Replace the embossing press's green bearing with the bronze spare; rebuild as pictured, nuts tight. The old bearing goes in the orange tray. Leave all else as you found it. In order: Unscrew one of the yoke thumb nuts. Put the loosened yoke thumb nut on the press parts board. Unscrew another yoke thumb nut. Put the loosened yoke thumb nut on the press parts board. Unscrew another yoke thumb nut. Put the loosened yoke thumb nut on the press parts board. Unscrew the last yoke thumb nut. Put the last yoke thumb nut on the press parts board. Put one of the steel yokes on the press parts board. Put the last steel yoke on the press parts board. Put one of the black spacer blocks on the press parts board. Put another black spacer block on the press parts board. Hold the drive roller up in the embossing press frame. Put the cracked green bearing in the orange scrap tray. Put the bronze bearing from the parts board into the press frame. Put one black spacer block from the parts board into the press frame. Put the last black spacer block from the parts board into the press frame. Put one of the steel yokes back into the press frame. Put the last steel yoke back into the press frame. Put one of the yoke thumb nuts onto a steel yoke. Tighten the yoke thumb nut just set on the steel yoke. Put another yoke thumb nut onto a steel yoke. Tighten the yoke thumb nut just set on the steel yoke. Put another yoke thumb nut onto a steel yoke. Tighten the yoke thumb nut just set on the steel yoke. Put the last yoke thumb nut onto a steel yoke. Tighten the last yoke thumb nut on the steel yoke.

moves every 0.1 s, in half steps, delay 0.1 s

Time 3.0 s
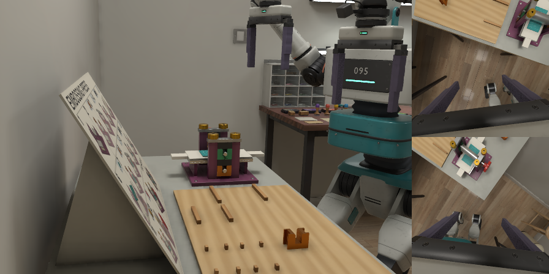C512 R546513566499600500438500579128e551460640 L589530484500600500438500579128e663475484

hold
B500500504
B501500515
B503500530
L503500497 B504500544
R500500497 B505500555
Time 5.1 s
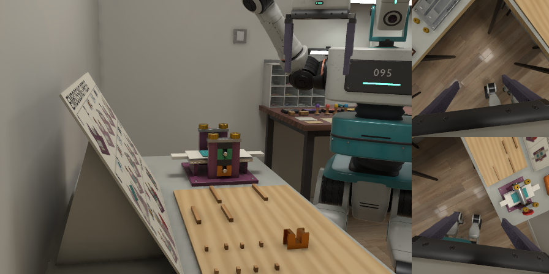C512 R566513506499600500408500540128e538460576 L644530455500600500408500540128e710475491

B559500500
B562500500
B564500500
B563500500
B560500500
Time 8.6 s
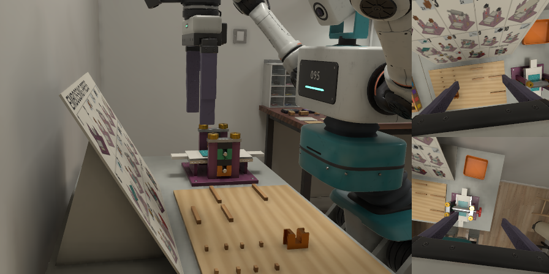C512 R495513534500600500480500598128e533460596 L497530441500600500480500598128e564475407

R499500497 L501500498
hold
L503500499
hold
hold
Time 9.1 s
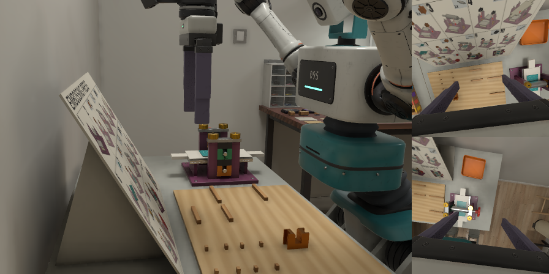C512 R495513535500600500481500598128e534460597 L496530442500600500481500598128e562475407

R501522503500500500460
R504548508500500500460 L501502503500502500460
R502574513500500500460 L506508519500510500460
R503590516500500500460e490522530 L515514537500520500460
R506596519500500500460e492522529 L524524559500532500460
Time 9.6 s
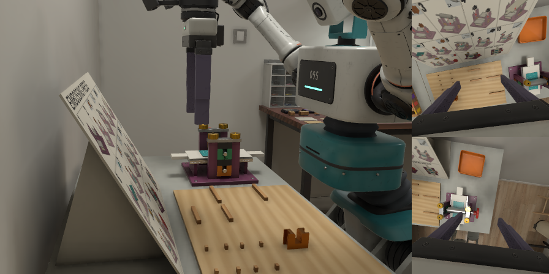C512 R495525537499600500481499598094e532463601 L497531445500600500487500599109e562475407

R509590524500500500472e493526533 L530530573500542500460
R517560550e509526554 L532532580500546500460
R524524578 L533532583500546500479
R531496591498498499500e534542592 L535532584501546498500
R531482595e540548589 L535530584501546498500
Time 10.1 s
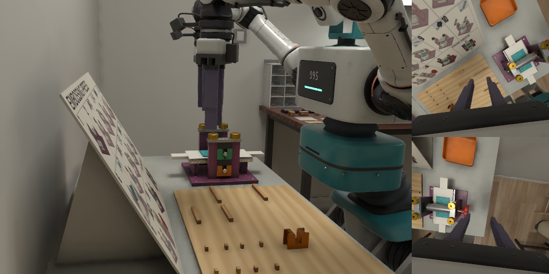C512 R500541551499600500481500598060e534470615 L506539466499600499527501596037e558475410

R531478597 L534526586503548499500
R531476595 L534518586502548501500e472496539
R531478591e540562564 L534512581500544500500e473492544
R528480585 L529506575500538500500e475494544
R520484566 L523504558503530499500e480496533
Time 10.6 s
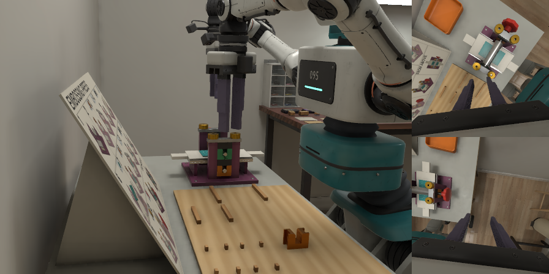C512 R509536576499600499480501598060e546485637 L516545489500600499566501575037e550474421

R514488545 L515502537503520499500
R508492522 L507500517502510501500
hold
L500500500
hold
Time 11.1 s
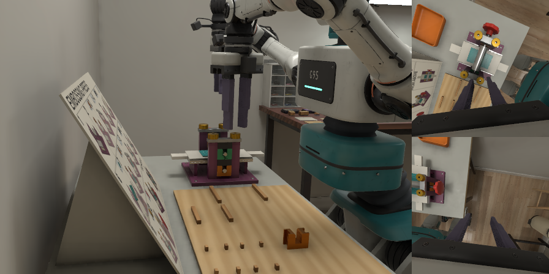C512 R512534584500600499480500598060e551492643 L519545496499600500575500566037e547473426

L500502500
L501512498
L501524498499500497500
L500526500
L499520502500500500462
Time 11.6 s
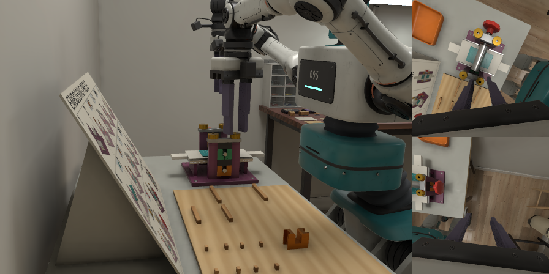C512 R512534584500600500480500598060e551492643 L519549496501600500575500566037e546475426

L500512500
hold
hold
hold
L502500501
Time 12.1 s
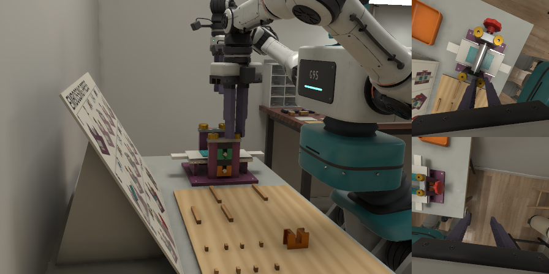C512 R512534584500600500480500598060e551492643 L518551496500600500575500566024e545476426

L502500501500492500500
L502500501500450500500e511482506
L502500501500404500500
L502500501500386500500e522464516
L502500501500382500500
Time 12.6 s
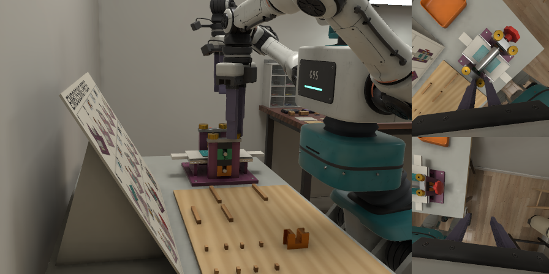C512 R512534584500600500480500598060e551492643 L518551495500600500535500594024e547473427

L501500503500382500500e525462521
L503500503500382500500
L503500503500382500500e528462529
L503500503500382500500
L503500505498382499500e530462537
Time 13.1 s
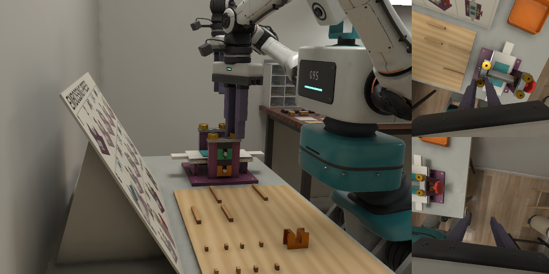C512 R512534584500600500480500598060e551492643 L518551495500600500431500572024e554462433

L501500504500384500500
L501500504500384500500e531464544
L500500506500382500500e524474536
L500500506500382500500e511488518
L498500506500382500500e501498503
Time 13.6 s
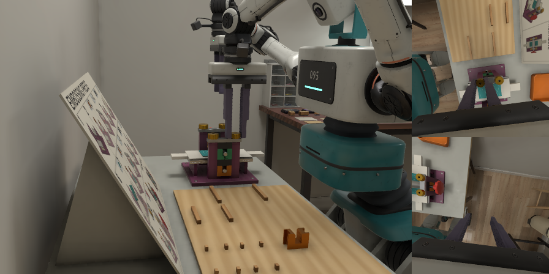C512 R512534584500600500480500598060e551492643 L519551495501600499405500469024e562453442

L498500506499382502500e498502499
L498500506499382502500e500500500
L496500505501382503500e502498501
L497500503499382502500e502498501
L497500503499382502500e501498503
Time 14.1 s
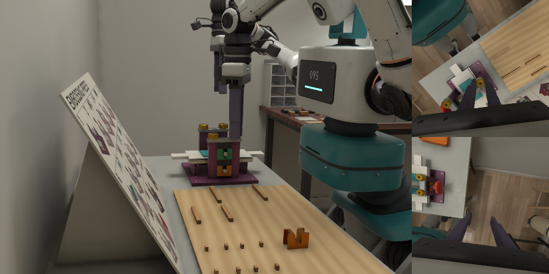C512 R512534584500600500480500598060e551492643 L519551495501600500487500401024e562453443

L497500503499382502500e501498503
L497500503499382502500e501498503
L497500501497382501500e501498504
L497500501497382501500e499500502
L497500501497390501510e498502499
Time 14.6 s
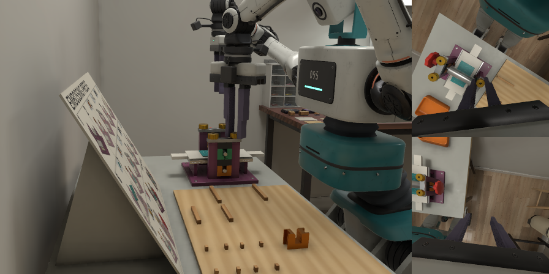C512 R512534584500600500480500598060e551492643 L519551496500600500584500446024e563453443

L498500499500434500507
L498500499500478500500
hold
hold
hold
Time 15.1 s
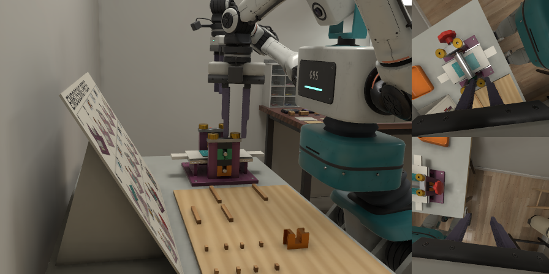C512 R512534584500600500480500598060e551492643 L519551496500600500599500484031e563453443

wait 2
L502500501500550500500
L502500501500600500500
L498500499501616498500
L498500499501616498500
L500500500502616501500
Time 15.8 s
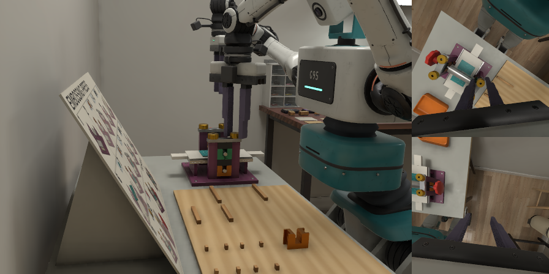C512 R512534584500600500480500598060e551492643 L519551496501600500572499431031e557458437

L500500500502616501500e475534473
L500500500500616500500
L500500500500618500500
L500502500500618500500
L500502500500616500500e480534485
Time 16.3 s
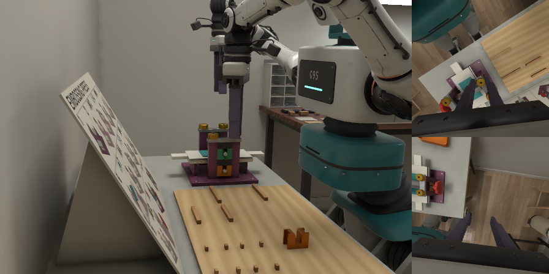C512 R512534584500600500480500598060e551492643 L519550496500600500469500405031e550469429

L500500500501616498500
L500500500501616498500
L500500500502616501500e482532490
L500500500502618501500
L500500500500618500500
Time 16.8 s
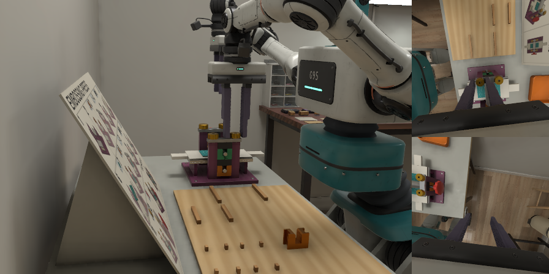C512 R512534584500600500480500598060e551492643 L519551496500600500401500487031e544479425

L500502500500616500500e486528497
L500502500500616500500
L502500501500618500500
L502500501498618499500e487526502
L500500500498616499500
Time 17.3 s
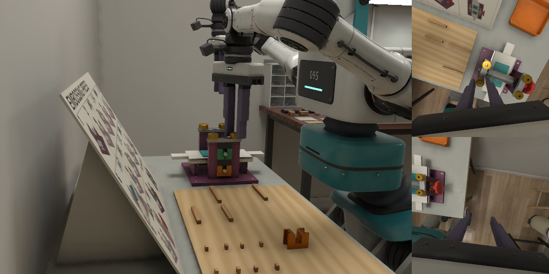C512 R512534584500600500480500598060e551492643 L519551496500600500446500584031e540488423

L499500502501616498500
L500500500501616498500e489524501
L500500500500618500500
L500500500500610500469
L500502500500566500500
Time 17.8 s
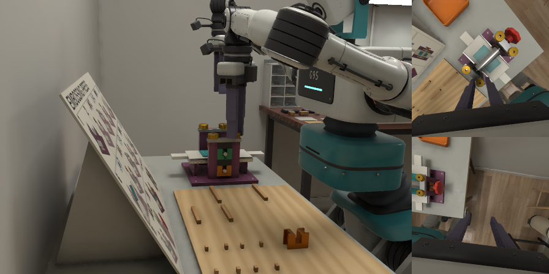C512 R512534584500600500480500598060e551492643 L519550496501600500552500585031e537495424

L500502500500522500500
L500500500
L502500501500500500500
hold
L502500501500492500500
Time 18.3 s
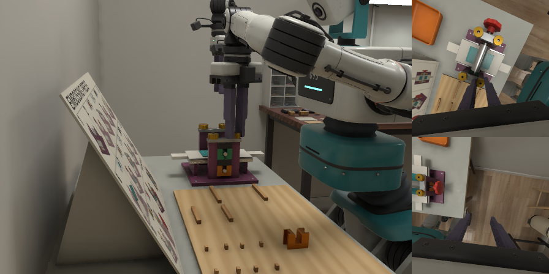C512 R512534584500600500480500598060e551492643 L519551495500600500575500566023e536497424

L502500501500450500500e507482498
L502500501500404500500
L502500501500386500500
L502500501500382500500
L501500503500382500500e512470502
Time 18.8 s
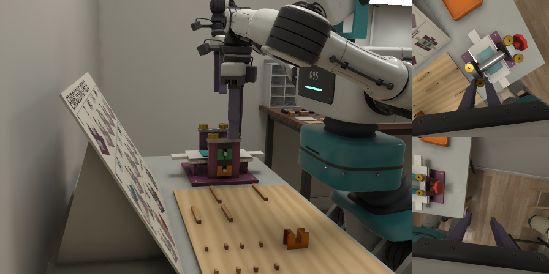C512 R512534584500600500480500598060e551492643 L518551495500600500514500599023e537493423

L501500503500382500500
L501500503500382500500
L501500503500382500500e513466506
L501500504500382500500
L501500504500382500500
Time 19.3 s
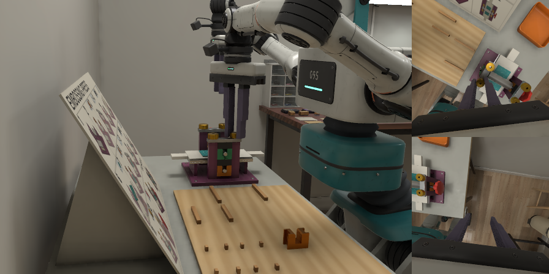C512 R512534584500600500480500598060e551492643 L519551495500600500417500555023e541485424

L501500504500382500500e516466510
L501500504500380500500
L501500504500380500500
L498500506500382500500e519464513
L498500506500382500500
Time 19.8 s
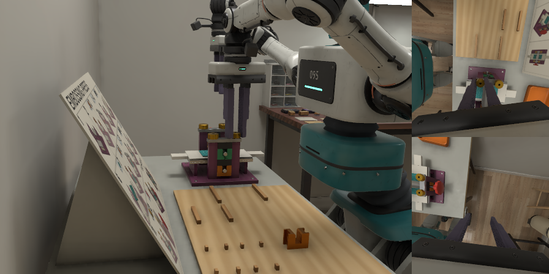C512 R512534584500600500480500598060e551492643 L519551495501600499414500449023e545476426

L498500506499382502500
L499500504499382502500e525462519
L497500503499382502500
L497500503499382502500
L497500503499382502500
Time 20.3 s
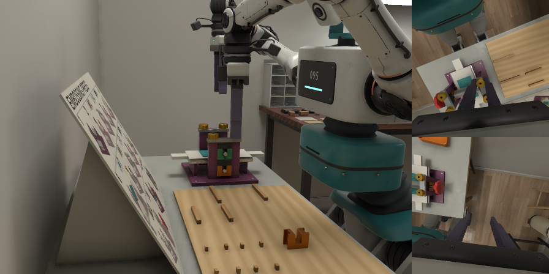C512 R512534584500600500480500598060e551492643 L519550495501600500509500400023e551467430

L497500503497380501500e532456536
L497500501497380501500
L497500501497382501500
L497500501497390501510
L497500501498432499508
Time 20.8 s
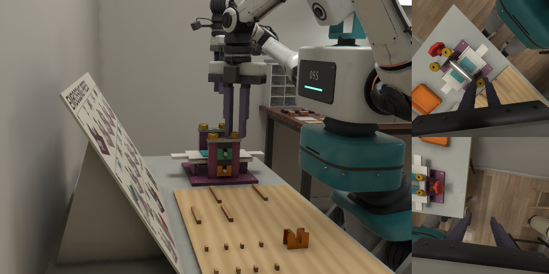C512 R512534584500600500480500598060e551492643 L519550496501600500594500465023e559456438

L498500499500478500500
hold
hold
hold
hold
hold
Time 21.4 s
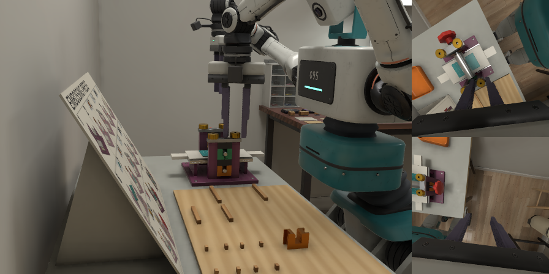C512 R512534584500600500480500598060e551492643 L519550495500600500599500484031e562454441

L502500501500550500500
L502500501500600500500
L500500500500616500500
L498500499500616500500e472532470
L500500500500616500500
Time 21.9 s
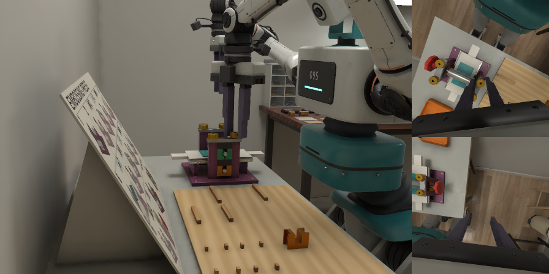C512 R512534584500600500480500598060e551492643 L519550496500600500564499423031e557459436

L500500500500616500500
L500500500500616500500
L500500500501616498500e475536479
L500502500501618498500
L500502500502618501500
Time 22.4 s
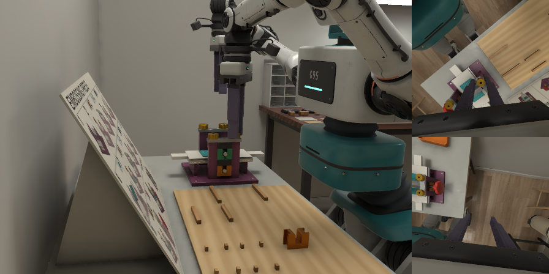C512 R512534584500600500480500598060e551492643 L519550496501600499459500409031e549469429

L500500500502616501500e482534485
L500500500500616500500
L500500500500616500500
L500500500500616500500e484530492
R500500500 L500500500500618500500
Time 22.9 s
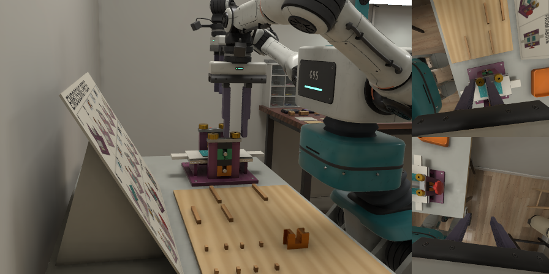C512 R512534584500600500480500598060e551492643 L519550496500600500400500498031e544479425

L500500500500618500500
L500502500501616498500e486530497
L500500500498616499500
L502500501500618500500
L500500500500618500500e489526501
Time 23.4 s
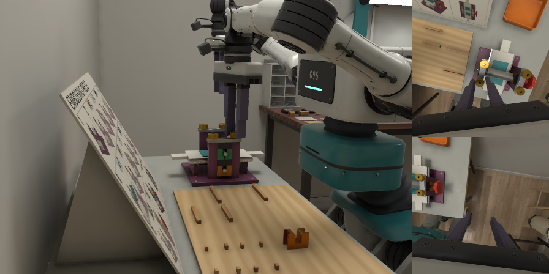C512 R512534584500600500480500598060e551492643 L519550496500600500455500589031e540488424

L498500499500616500500
L499500502500616500500
L502502501500616500500e489526502
L501502498500610500469
L500500500500568500500
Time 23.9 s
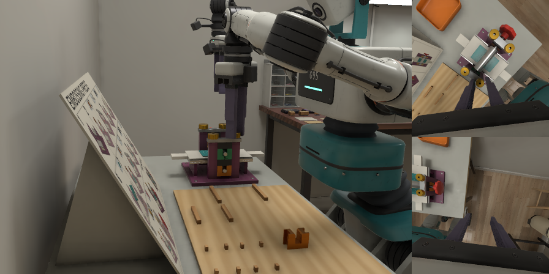C512 R512534584500600500480500598060e551492643 L519550496500600500560500580031e537495424

hold
L500500500500502500500
hold
L502500501500500500500
L502500501500492500500
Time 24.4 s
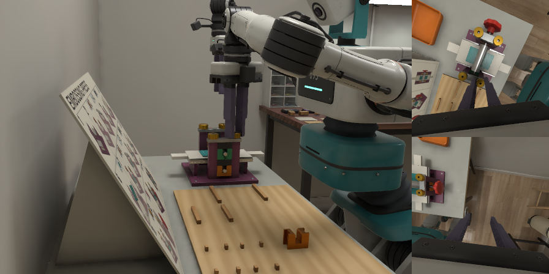C512 R512534584500600500480500598060e551492643 L518550496500600500575500566023e536497424

L502500501500450500500e506482500
L502500501500406500500
L502500501500386500500
L502500501500382500500
L501500503500382500500e512468502
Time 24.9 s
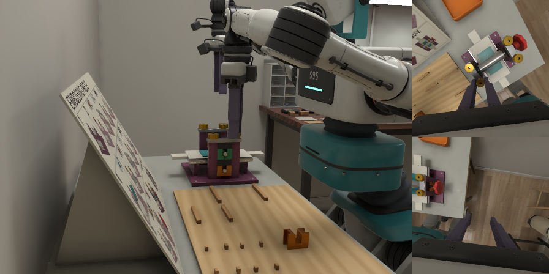C512 R512534584500600500480500598060e551492643 L518550495500600500514500599023e537493423

L501500503498382499500
L503500503500380500500
L503500503500380500500
L503500505500382500500e515466505
L501500504500382500500
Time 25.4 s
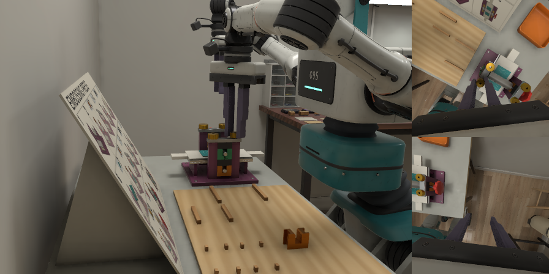C512 R512534584500600500480500598060e551492643 L519550495500600499417500555023e541486424

L501500504500382500500
L500500506500382500500e516466508
L500500506502382501500
L498500506502380501500
L498500506500380500500e520462515
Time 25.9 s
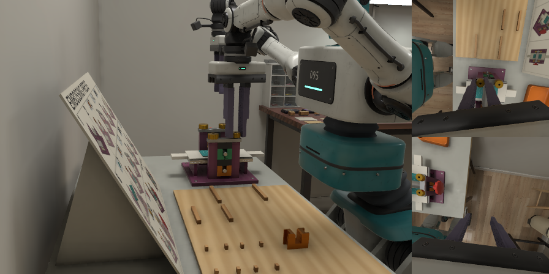C512 R512534584500600500480500598060e551492643 L519550495501600499414500449023e545477426

L498500506499382502500
L496500505499382502500
L497500503499380502500
L497500503499380502500e530458525
L497500503499382502500
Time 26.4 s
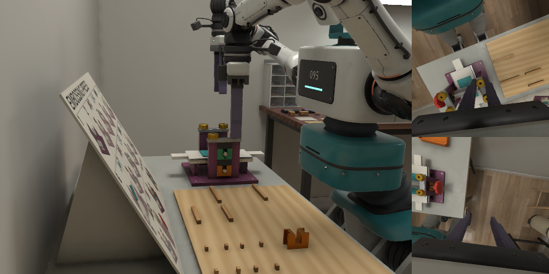C512 R512534584500600500480500598060e551492643 L519550495501600500509500400023e551467430

L497500503499382502500
L497500501497382501500
L497500501497380501500
L497500501497388501510e533462545
L498500499497432501508
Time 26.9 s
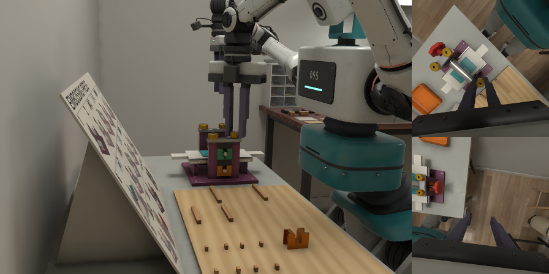C512 R512534584500600500480500598060e551492643 L519550496501600501594500466023e559457437

hold
L498500499498498499500
hold
hold
hold
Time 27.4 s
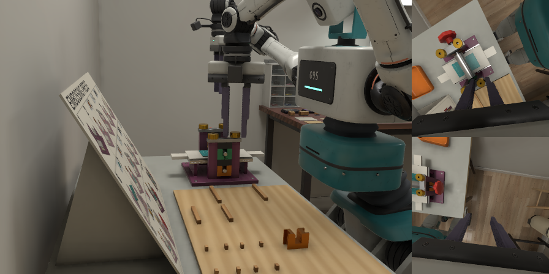C512 R512534584500600500480500598060e551492643 L519550496501600500599499484031e561454441

hold
L502500501500550500500
L502500501502600501500
L498500499502616501500
L498500499500616500500
L500500500500616500500e473534474
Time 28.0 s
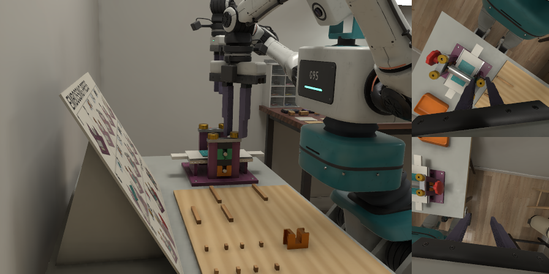C512 R512534584500600500480500598060e551492643 L519550496500600500572500431031e557459435

L500500500500616500500
L500500500500618500500
L500500500501618498500
L500502500501616498500e478534484
L500502500502616501500
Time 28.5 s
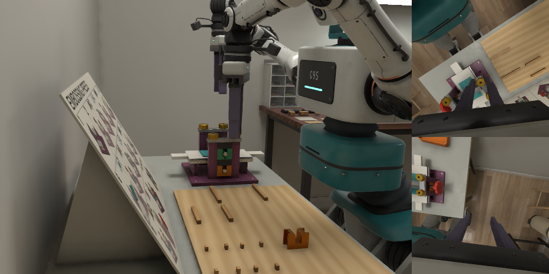C512 R512534584500600500480500598060e551492643 L519550496501600500469500405031e549470428

L500500500502616501500
L500500500500616500500
L500500500500618500500e483530494
L502500501500618500500
L500500500500616500500
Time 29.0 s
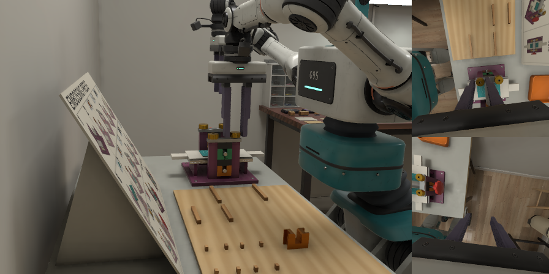C512 R512534584500600500480500598060e551492643 L519550496500600500401500487031e544479425

L500500500500616500500e484530497
L500500500500616500500
L500500500500618500500
L500502500500618500500e489524501
L500502500498616499500
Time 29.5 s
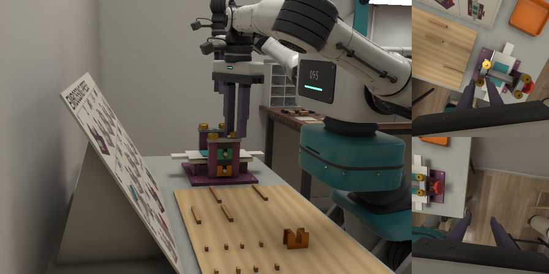C512 R512534584500600500480500598060e551492643 L519550496500600500445500584031e539488423

L500500500498616499500
L500500500501618498500
L500500500500618500500e491524501
L500500500500608500469
L502500501500566500500
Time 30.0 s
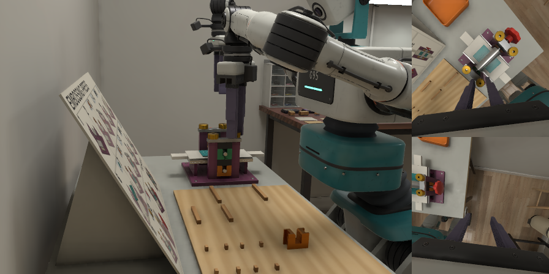C512 R512534584500600500480500598060e551492643 L519550496500600500552500585031e536496424

L500500500500522500500
hold
L502500501500500500500
hold
L502500501500492500500
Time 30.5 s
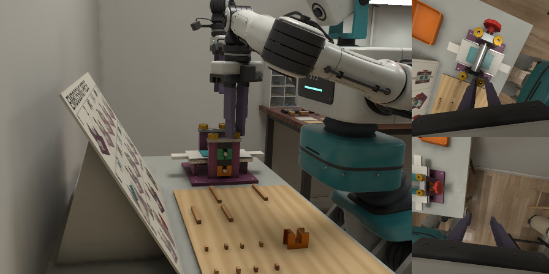C512 R512534584500600500480500598060e551492643 L519550495500600500575500566023e536497424

L502500501500450500500
L502500501500406500500e509476499
L501500503500386500500
L501500503500382500500
L501500503500382500500e510470501
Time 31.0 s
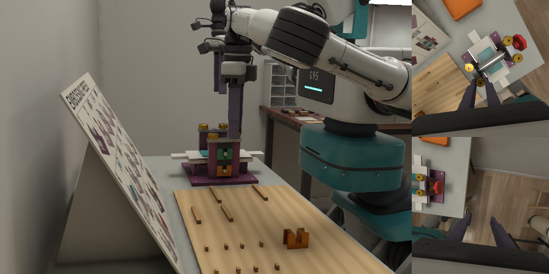C512 R512534584500600500480500598060e551492643 L518550495500600500514500599023e537494424

L501500503500382500500
L501500503500380500500
L501500503498380499500e513468506
L501500504498382499500
L501500504500382500500
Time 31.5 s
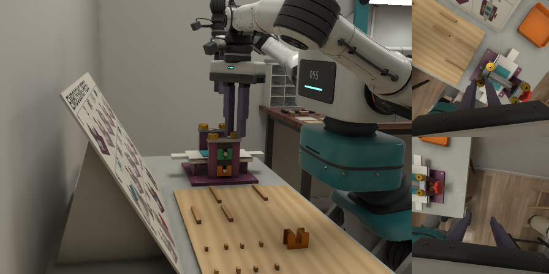C512 R512534584500600500480500598060e551492643 L519550495500600499417500555023e540486424

L501500504500382500500e517466506
L501500504500380500500
L501500504502380501500
L499500504502382501500e520464511
L499500504499382502500
